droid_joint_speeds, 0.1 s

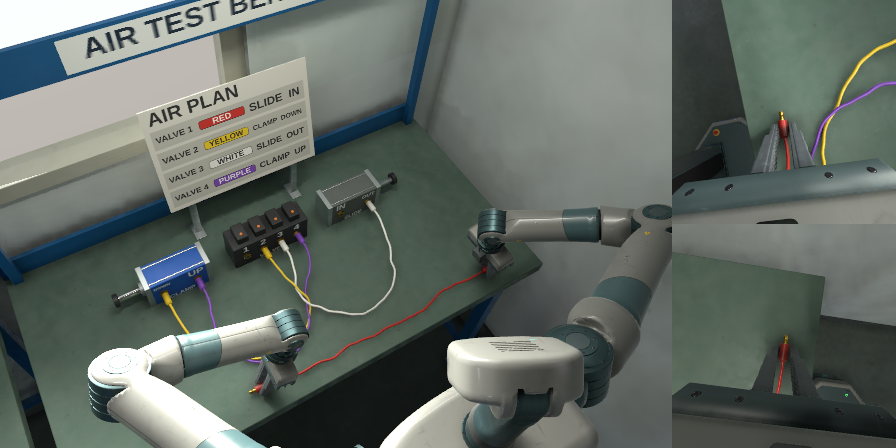R joints 66 74 -95 117 -120 80 -40, 443 -503 876, 0 -26 -97, -100 0 0, 22. L joints 78 31 -110 121 -113 89 2, 448 177 876, 2 26 -96, 100 -8 0, 19. Torso joints 811. Base. Camera -8 328 2235, 47 -33 -82, -50 -86 5

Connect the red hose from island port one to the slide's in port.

[0.00, 0.00, 0.00, 0.00, 0.00, 0.00, 0.00, 1.00, 0.00, 0.00, 0.00, 0.00, 0.00, 0.00, 0.00, 1.00, 0.000, 0.000, 0.000, 0.00]
